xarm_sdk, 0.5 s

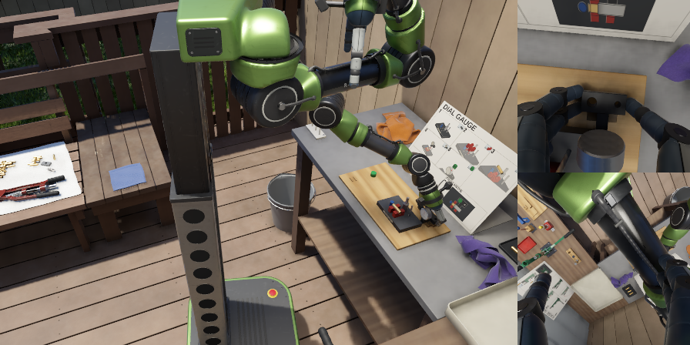R 263 -213 1601, 2 0 -100, 23 97 0, 126, tips 0 -75 146, 12 74 147, -12 74 147. L 689 -18 890, 32 11 -94, 28 -96 -1, 48, tips 0 33 146, 12 -32 147, -12 -32 147. Base. Camera 5 -1002 2017, 6 75 -66, 100 -9 -1
right.set_servo_cartesian([263.5, -213.4, 1601.0, 179.7, 1.1, 166.5])
right.set_gripper_position(850)
right.move_thumb(0.0, -74.8, 145.6)
right.move_index(11.5, 73.6, 146.7)
right.move_middle(-11.5, 73.6, 146.7)
left.set_servo_cartesian([689.5, -18.0, 889.9, -179.5, -19.9, 16.4])
left.set_gripper_position(325)
left.move_thumb(0.0, 33.0, 145.5)
left.move_index(11.5, -32.2, 146.6)
left.move_middle(-11.5, -32.3, 146.8)
base.move(0.0, 0.0, 0.0)

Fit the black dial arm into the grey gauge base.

right.set_servo_cartesian([263.3, -213.4, 1601.0, 179.7, 1.1, 166.5])
left.set_servo_cartesian([689.6, -18.5, 903.9, -180.4, -20.1, 16.7])
left.set_gripper_position(209)
left.move_thumb(0.0, 5.1, 135.6)
left.move_index(11.5, -10.4, 140.3)
left.move_middle(-11.5, -9.4, 140.5)
